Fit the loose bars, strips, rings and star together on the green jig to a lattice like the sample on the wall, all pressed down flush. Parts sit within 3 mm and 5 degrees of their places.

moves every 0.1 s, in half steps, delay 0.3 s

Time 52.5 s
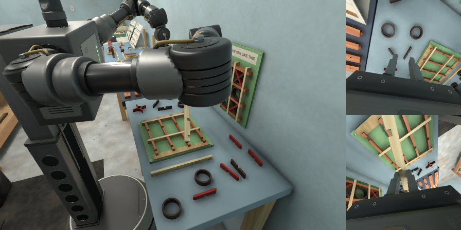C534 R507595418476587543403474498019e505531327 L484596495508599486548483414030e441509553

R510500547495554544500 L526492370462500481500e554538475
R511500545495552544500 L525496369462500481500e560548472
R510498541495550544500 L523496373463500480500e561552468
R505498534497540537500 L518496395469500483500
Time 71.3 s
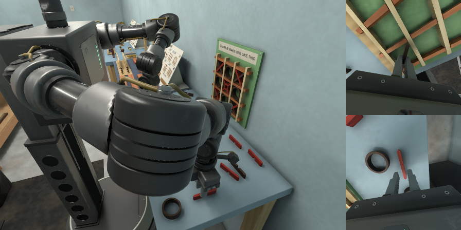C534 R515636339500600500533500405023e488536291 L467634432500600500457500410007e486533480

R497508500500500500477 L497522500
R497504500 L497520500
L497516500
hold
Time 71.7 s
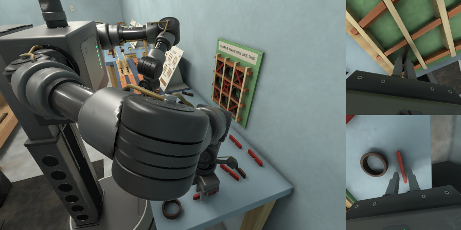C534 R515640339500600500533500406023e488539292 L467638432500600500457500410007e487537479

L497506500
L497504500
hold
hold
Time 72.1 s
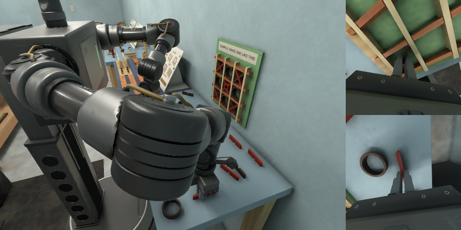C534 R515640339500600500533500406007e488539292 L467639432500600500457500410007e487539479

L497500500
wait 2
L497502500
L497502500500500500511
R497486500
R497468500
R496452504
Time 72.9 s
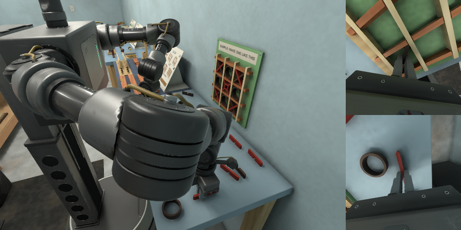C534 R515640339500600500533500406007e488539292 L467639432500600500457500410007e487539479

R493446510499498499500
R481460530499492501500 L496498499
R469484554499486501500 L497494500
R459498575500482500500 L497480500
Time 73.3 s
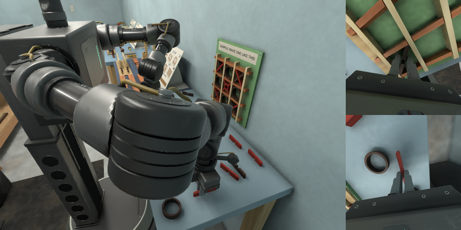C534 R515635339500600501533501405007e487536291 L468639432500600500457500410018e487539480

R451502587500478500500e548500571 L499468501
R447502592500476500500e550496582 L497470506
R446502593500476500500 L500480514500498500497
R447502594501476501500 L507490541500492500500
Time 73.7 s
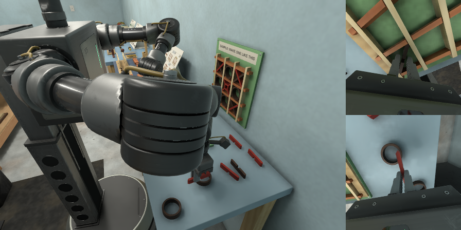C534 R510629349500600500541500409007e491533297 L467637432500600500457500410018e487537480

R448502593501476501500 L515498572500486500500
R448500593500478500500 L521500601500482500500
R447500594500478500500 L523498618500480500500
R446500593500476500500e525502616 L523498626500478500500e458492645
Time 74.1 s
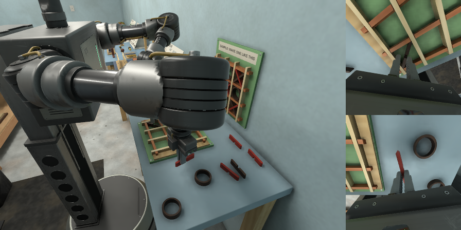C534 R499630368500600500556500417007e501532314 L468632436500600500459500409015e486533484

R447502592500476500500 L523498626500478500500e448490638
R447502592500476500500 L525500625501478499500e440496633
R447502592500478500500 L525500625501478499500e433498620
R448500593500478500500 L526500626501476499500
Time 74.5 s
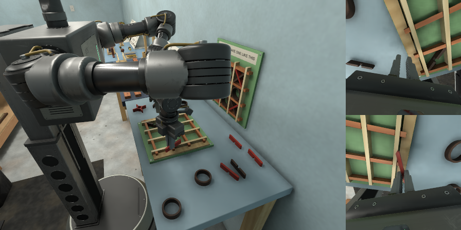C534 R488630387500600500569500428007e507533338 L473632459500600500472500404015e480531511

R448500593500476500500 L526500626500478500500
R447502592500476500500 L526502626500478500500
R447502589501478501500 L526502623501478499500
R456500575501482501500 L521500603501480499500e445516552
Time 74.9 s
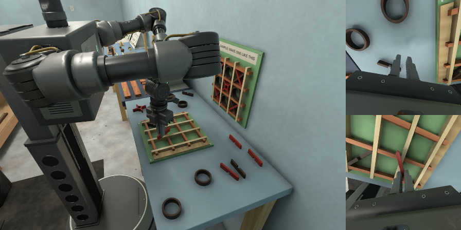C534 R478630407500600499580499440007e507533363 L479631486500600500488500401015e466530536

R467500555501486499500 L515500575501486499500e463518534
R483500528501492499500 L507500538
R491502508 L501500513503498500500
hold
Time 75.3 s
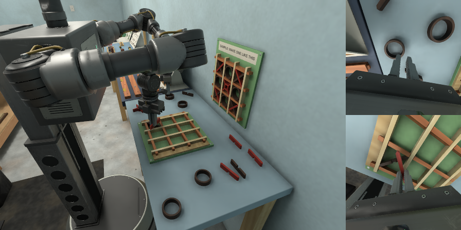C534 R467630425500600499589500454007e502535384 L484631511500600499504499400015e449531553

hold
L499502499500500500500
L497502500
R497504500 L496508499
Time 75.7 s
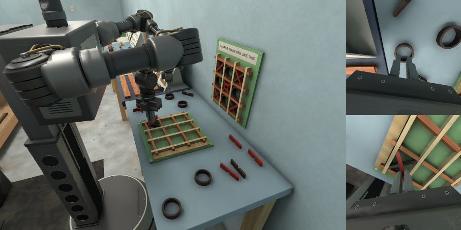C534 R465630429500600500590500457007e500535389 L485631516500600500507500400015e446532555

R499508499 L497522497
R499514499 L496536496
R500518500 L497540497
R497518500 L497536500
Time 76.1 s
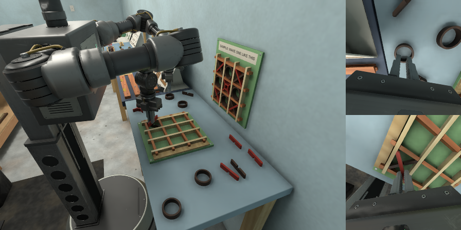C534 R465630429500600500590500457007e500535389 L485632516500600500507500400015e447533555

R497518500 L497528500
R496520499 L496520499
R497520497 L497512497
R499520499 L499508499500500500512
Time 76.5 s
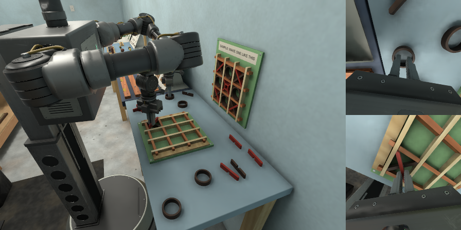C534 R466633429500600500590500457007e500538389 L485639516500600500507500400015e448537555

R497520500
R497516500
R496508499
R496504499
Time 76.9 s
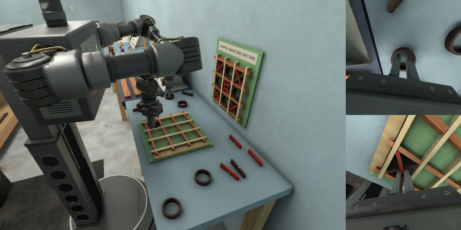C534 R466637429500600500590500457007e500541389 L485642516500600500507500400015e449540554

hold
L497500500
hold
hold
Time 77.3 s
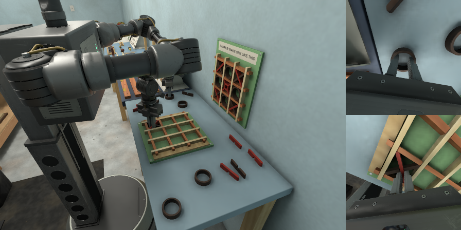C534 R466637429500600500590500457007e500542389 L485642516500600500507500400025e449540554

hold
R499500499
hold
hold
hold
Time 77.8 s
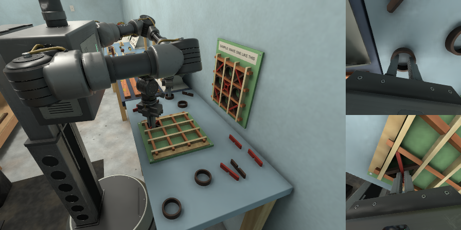C534 R466637429500600500590500457007e500542389 L485642516500600500507500400025e449540554

R496502499500500500510 L497482500
R494504500500500500506 L497464497
L497450494
R497500500 L497448489
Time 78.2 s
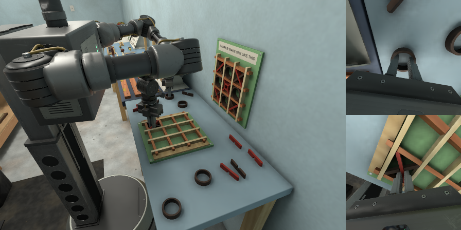C534 R466637429500600500590500457007e500542389 L485642516500600500507500400025e449540554

R499496499 L497464469
R499492499 L497488449
R499480499 L498502432
R499470499 L498502424e558498448
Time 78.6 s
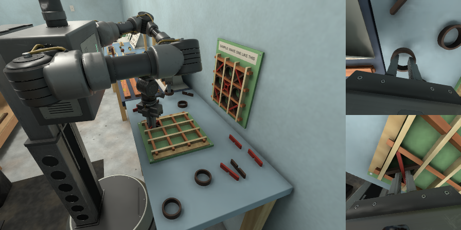C534 R466638429500600500590500457013e500542389 L485633515500600500507500400024e447534555

R500476494500504500500 L496500419
R506492483500508500503 L495500418
R526498458500524500500 L495502418
R547500431500542500500 L495502418
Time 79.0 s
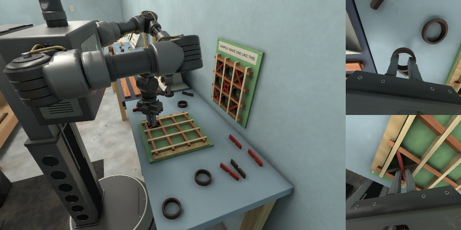C534 R466634429500600500590500457013e500538388 L485632503500600500507500400024e455533548

R564498408500556500500 L496500419
R573498394500564500500 L496500419
R576498389500568500500 L496500419
R576500389499570499500e505494352 L495502421e541504425
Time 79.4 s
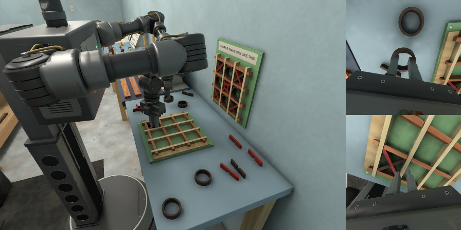C534 R471632421500600500582500442016e504537378 L485632486500600500507500400024e467534536

R576500389499568499500e494492357 L496502419
R574500390499568499500e484496367 L496500419
R574500390500568500500e475498373 L493500419
R577500390500568500500e468504382 L495500421
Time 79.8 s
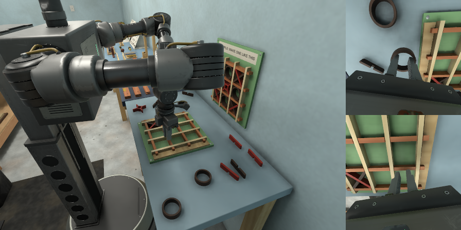C534 R488632399500600500545500411016e508536349 L485632469500600500507500400024e476534522

R576502392499566499500e467506398 L496502422
R573502394499566499500e467506415 L495502424
R561498414499554499500 L496500436
R541500439500538500500 L496502456
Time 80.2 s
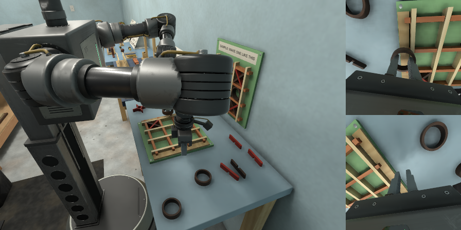C534 R505631376500600500497500400016e504535321 L485631452500600500507500400024e482535506

R519500470499520499500 L496502479
R504500493
hold
hold
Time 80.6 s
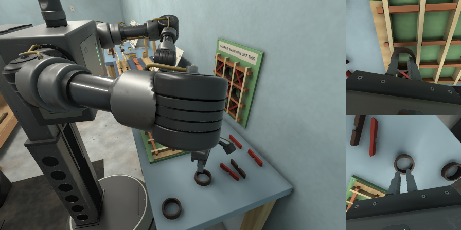C534 R518631358500600501459500409016e497536306 L484632439500600500507500400025e485536493

hold
R497520500 L497506497
R496536501 L497512497
R496542501 L497516500
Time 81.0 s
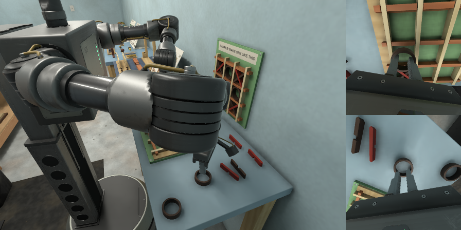C534 R519631357500600500456500410016e497536305 L484632439500600500507500400025e486536492

R499536501 L499518501
R497530500 L497520500
R497524500 L497520500
R497516500 L497520500
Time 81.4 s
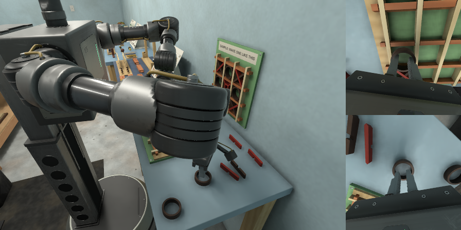C534 R519637357500600500456500410016e497539306 L484634438500600500507500400025e486537492

R497510500500500500511 L497520500
L497520500
L497518500
L497508500
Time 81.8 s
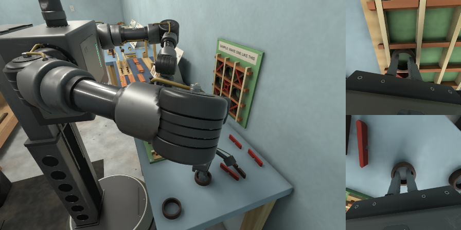C534 R519642357500600500456500410016e498543307 L485638438500600500507500400025e486541492

L497504500
hold
hold
hold
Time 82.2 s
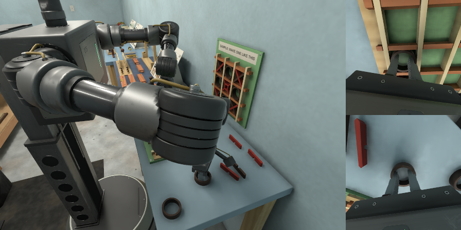C534 R519642357500600500457500410024e498543307 L485639438500600500507500400024e486542492

R497482500 L497502500500500500492
R497462500
R497450503e503464506
R494448508 L496498499
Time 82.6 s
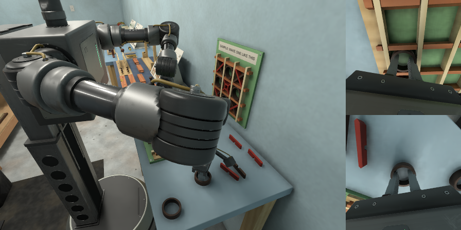C534 R519642357500600500457500410024e498543307 L485639438500600500507500400024e486542492

R487466524 L496494499
R479488541 L497490500
R473502552 L497478500
R471502559 L499466501
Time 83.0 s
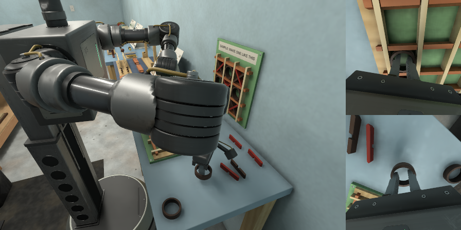C534 R519633358500600500457500410024e497536306 L484639438500600500507500400016e486542492

R468502562 L500470506
R466500562 L503480517
R468500562 L514490543
R468502562 L526496569
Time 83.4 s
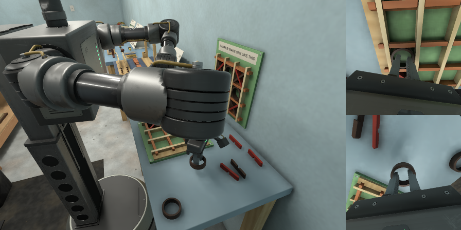C534 R514632367500600500457500410024e501536313 L485635438500600500507500400016e486539492

R468502562e518506564 L538498595
R470500563e517502565 L542498608e471488593
R470500563e514504568 L545498613
R467502561e511508568 L546498612
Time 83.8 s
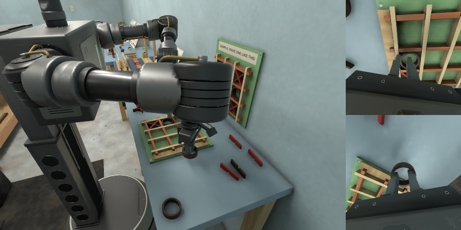C534 R508632380500600500457500410024e505537325 L488632446500600500507500400016e484536501

R467502561e509510564 L546500612
R469500559e507496564 L545502608
R476500549e502482562 L535502589
R483500534e501488541 L524500564
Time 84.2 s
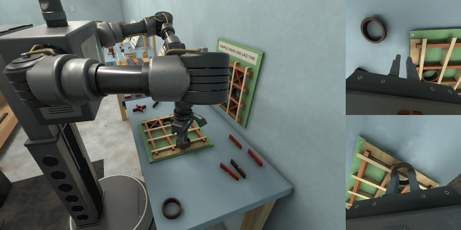C534 R502632393500600499456500410024e508537339 L497631470500600500507500400016e477533520

R489502517e500498523 L510500533
hold
hold
hold
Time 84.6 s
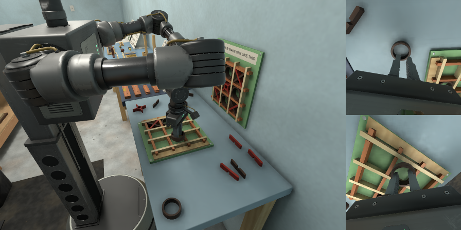C534 R497631404500600499457500410024e508535351 L505631489500600499507500400016e470532531

hold
hold
R497506500 L499518499
R497510500 L497534497
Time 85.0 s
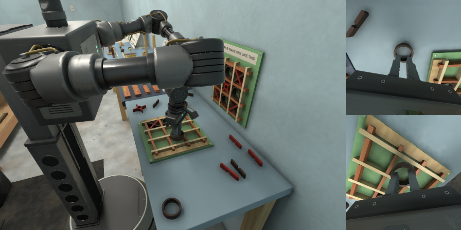C534 R496632404500600500457500410024e508535352 L506631490500600500507500400016e470532532

R497516500 L496542499
R497518500 L497538500
R496518501 L497530500
R497518500 L496522499
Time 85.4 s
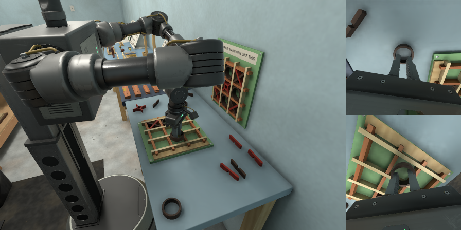C534 R496633404500600500457500410024e508535352 L506635490500600500507500400016e470535531

R496520499 L496514499
R497522497 L497510500500500500511
R497520500
R497518500
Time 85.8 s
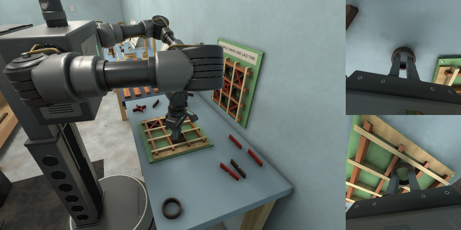C534 R496636405500600500457500410024e508538353 L506641490500600500507500400016e471539531

R497506500
R497504500
R497502500
hold
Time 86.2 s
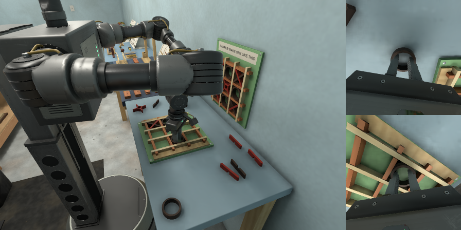C534 R496640404500600500457500410024e508541353 L505642490500600500507500400024e471540530

hold
R497502500500500500492 L497482500
R497500500 L499462499
L499448496
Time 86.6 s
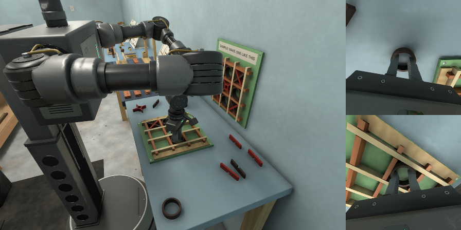C534 R496640404500600500457500410024e508541353 L506642490500600500507500400024e471540530

R496498499 L497450489
R496496499 L497466472
R497490500 L496488453
R497478500 L498500441
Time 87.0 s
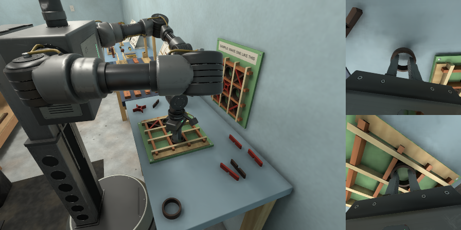C534 R496640404500600500457500410024e508541353 L506636489500600500507500400024e470536531

R499466499 L499502431e533504439
R503470494500502500500 L499502428
R510480490500506500506 L498500426
R534490475500514500500 L499500428
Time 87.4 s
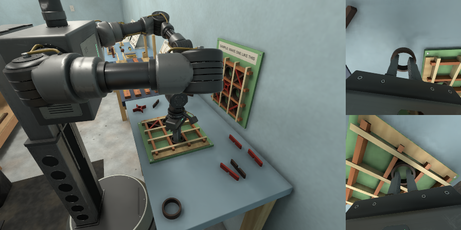C534 R496637405500600500457500410016e508539353 L506631481500600500507500400024e473533526

R561496457500524500500 L499502428
R582498441500532500500e496496436 L499502428
R592498434500536500500e495496441 L499502428
R597498430500538500500e493500448 L496502428
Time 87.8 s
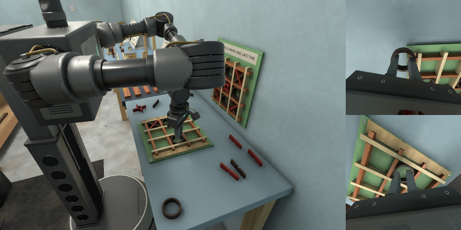C534 R500632402500600500452500412021e508536349 L506631466500600500507500400024e479534514

R595500428500538500500e493504459 L498502429
R599500430500538497500 L498500429
R598500431500538497500 L499500428
R597502430500538500500 L496502428
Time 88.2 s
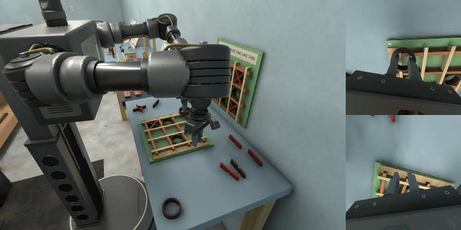C534 R519631389499600500432500427022e507534336 L507632451500600500507500400024e484535501

R591502433500536500500 L498502432
R575500445499530499500 L498500443
R551500464499520499500 L499500462
R526500483499510499500 L497500480
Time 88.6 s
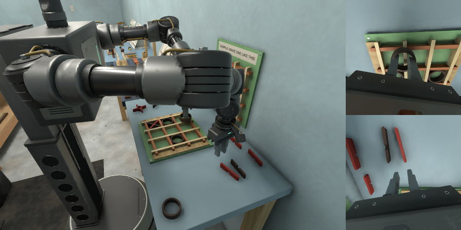C534 R540631375499600500415500448022e506535329 L507632436499600500507500400024e486537488

R506500494
hold
hold
hold
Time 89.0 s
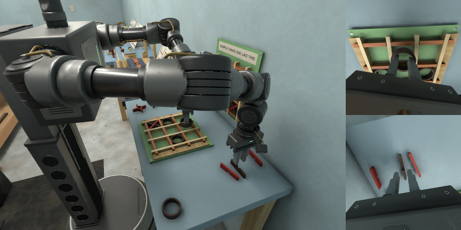C534 R553631366499600500407499462022e506537331 L507632427499600500507500400024e487537479

R494516500 L496508501
R494532500 L496514501
R494540500 L496516501
R497536500 L497516500
